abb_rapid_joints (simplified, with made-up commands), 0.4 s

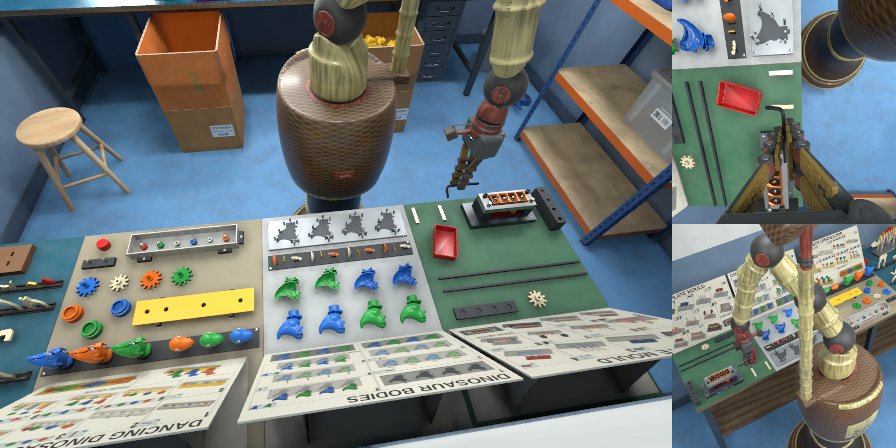R joints -45 32 -4 136 -7 14 -37, 336 297 134, 4 0 -100, -100 1 -4, 5. Torso joints 280. Base. Camera 877 -134 800, -56 10 -83, 14 99 2
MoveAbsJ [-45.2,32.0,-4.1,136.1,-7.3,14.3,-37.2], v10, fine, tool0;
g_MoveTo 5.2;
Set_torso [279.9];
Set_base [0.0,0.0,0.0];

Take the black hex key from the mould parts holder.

MoveAbsJ [-41.2,39.7,-6.8,123.3,17.5,35.7,-63.5], v150, fine, tool0;
g_MoveTo 0.0;
Set_base [0.0,0.2,0.0];
